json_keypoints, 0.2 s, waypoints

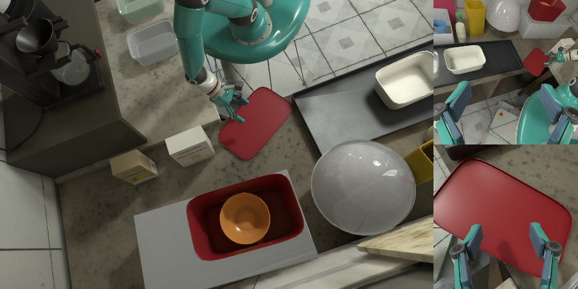R 171 -471 65, 63 2 -77, 25 -95 18, 70. L 415 75 439, 18 -82 -55, -90 -36 25, 96. Camera 456 -855 1068, -29 21 -93, 88 44 -18
{"right": {"points": [95.2, -473.7, 157.7, 160.2, -428.2, 57.1, 182.3, -514.1, 72.9]}, "left": {"points": [393.6, 173.1, 504.2, 362.5, 54.1, 452.9, 466.9, 95.7, 424.3]}}

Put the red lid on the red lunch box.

{"right": {"points": [66.6, -469.0, 155.2, 131.9, -426.7, 53.3, 162.0, -507.7, 78.9]}, "left": {"points": [393.4, 173.1, 504.1, 362.4, 54.0, 452.7, 466.8, 95.7, 424.2]}}
